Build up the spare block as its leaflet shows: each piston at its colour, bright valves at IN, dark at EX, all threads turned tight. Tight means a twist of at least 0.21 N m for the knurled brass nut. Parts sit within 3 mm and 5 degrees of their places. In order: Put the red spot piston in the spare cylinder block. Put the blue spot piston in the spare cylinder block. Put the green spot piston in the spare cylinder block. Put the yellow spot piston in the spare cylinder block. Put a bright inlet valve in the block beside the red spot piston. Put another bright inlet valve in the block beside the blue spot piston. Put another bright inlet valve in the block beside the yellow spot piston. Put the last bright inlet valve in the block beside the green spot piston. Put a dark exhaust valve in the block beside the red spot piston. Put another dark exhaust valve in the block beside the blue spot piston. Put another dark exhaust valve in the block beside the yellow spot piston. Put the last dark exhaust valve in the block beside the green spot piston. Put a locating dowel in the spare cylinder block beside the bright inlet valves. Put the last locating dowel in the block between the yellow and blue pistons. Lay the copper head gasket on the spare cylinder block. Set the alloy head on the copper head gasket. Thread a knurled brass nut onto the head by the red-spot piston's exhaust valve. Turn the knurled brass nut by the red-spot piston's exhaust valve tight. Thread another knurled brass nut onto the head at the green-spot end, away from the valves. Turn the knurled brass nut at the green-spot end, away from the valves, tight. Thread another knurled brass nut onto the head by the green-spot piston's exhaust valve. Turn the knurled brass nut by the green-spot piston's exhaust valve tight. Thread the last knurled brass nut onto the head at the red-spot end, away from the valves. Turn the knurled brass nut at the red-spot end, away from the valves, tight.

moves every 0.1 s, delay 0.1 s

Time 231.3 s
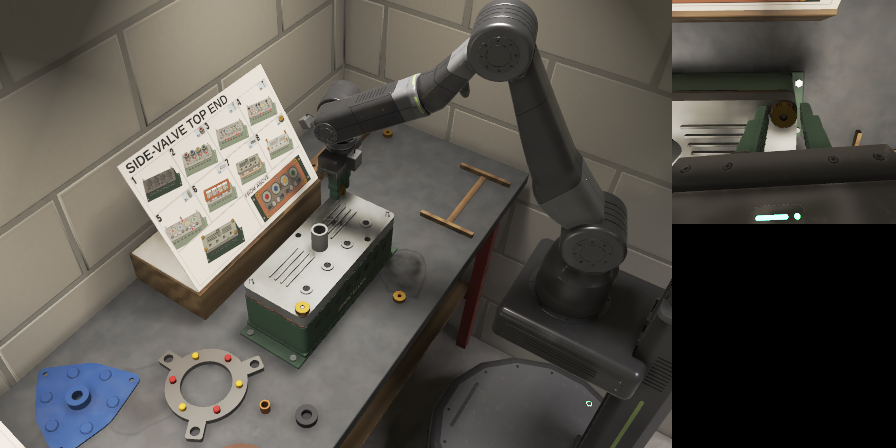C545 R506750523500600500548500588035e570634487

hold
R501499500500500500465
hold
hold
hold
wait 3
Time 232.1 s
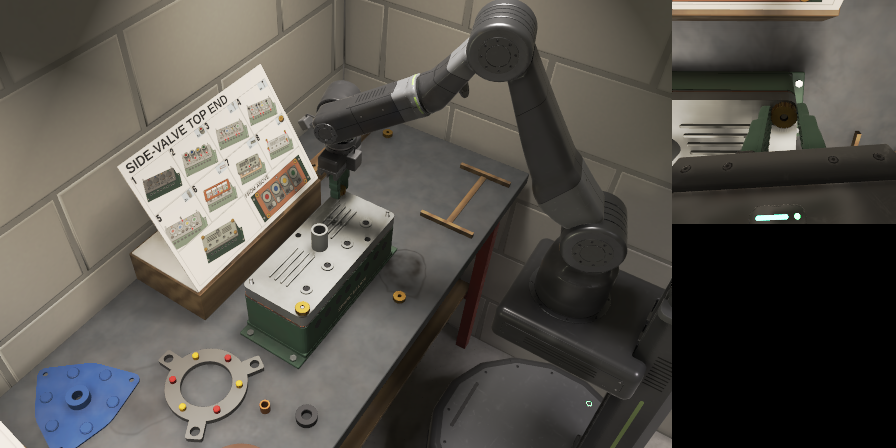C545 R505750523500600500547500588027e569634487

hold
R501499500500504500500
R501499500500522500500
R501499500500541500500
R501499500500549500500
R501499500500551500500
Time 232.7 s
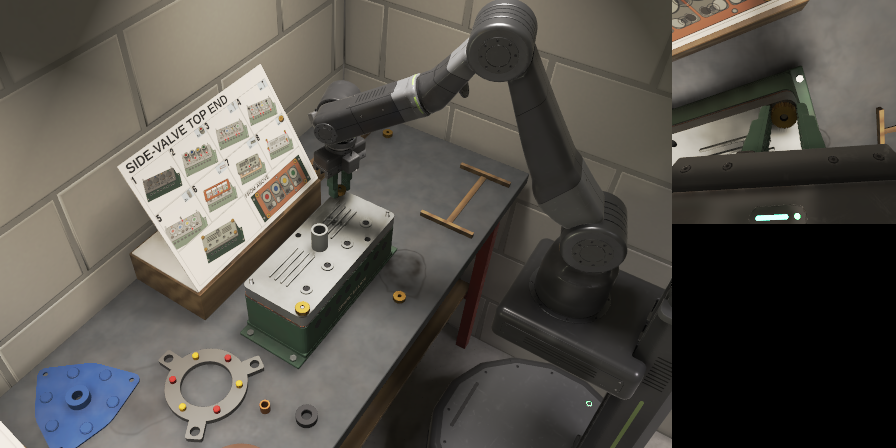C545 R506750523500600500579500561027e569634487

R501499500500551500500
R501499500500551500500
R501499500500552500500
R501499500500552500500
R501499500500551500500
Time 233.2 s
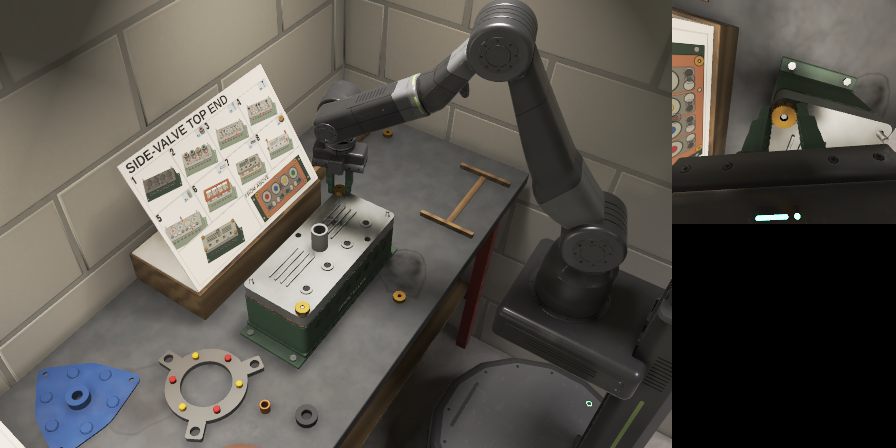C545 R506750523500600500595500468027e569634487

R501499500500551500500
R501499500500551500500
R501499500500551500500
R501499500500551500500
R501499500500551500500
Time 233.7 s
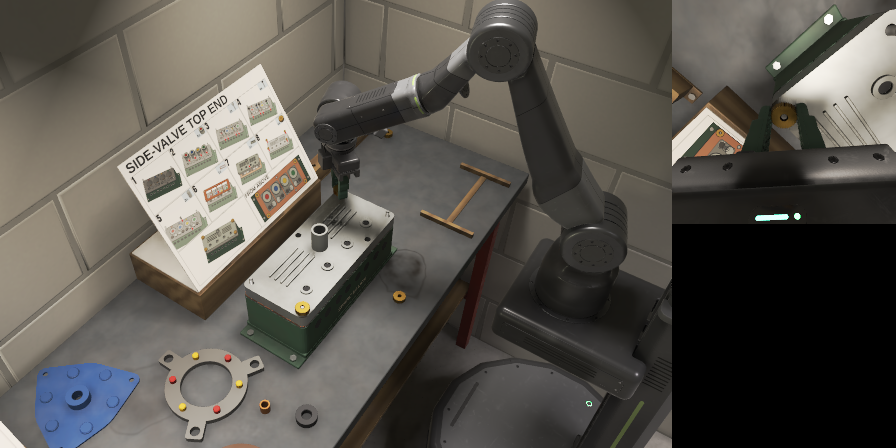C545 R506750523500600500527500404027e569634487

R501499500500552500500
R501499500500552500500
R501498500500551500500
R501498500500551500500
R501498500500551500500
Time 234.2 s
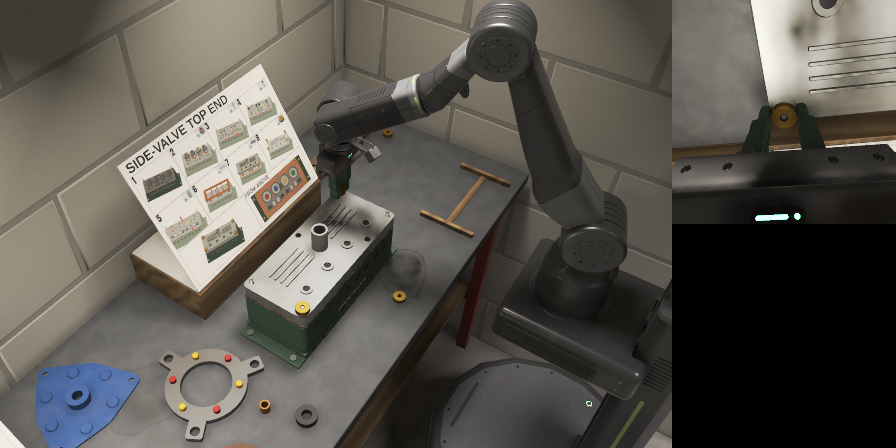C545 R506750523500600500435500424027e569634487

R501498500500551500500
R501498500500551500500
R501498500500552500500
R501498500500552500500
R501498500500551500500
